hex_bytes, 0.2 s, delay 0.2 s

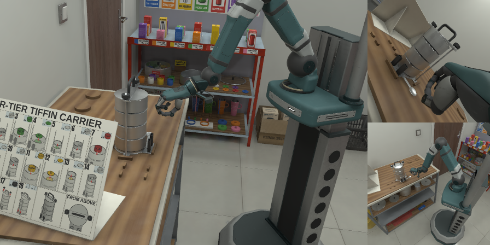R -41 633 1317, -38 92 -5, -88 -38 -29, 0, tips 18 38 105, 20 50 107, 7 43 68. Base. Camera 1620, 3 45 90, 100 -6 0

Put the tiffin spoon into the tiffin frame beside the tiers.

800800800800800800FFF800800800800800800800800800800800800
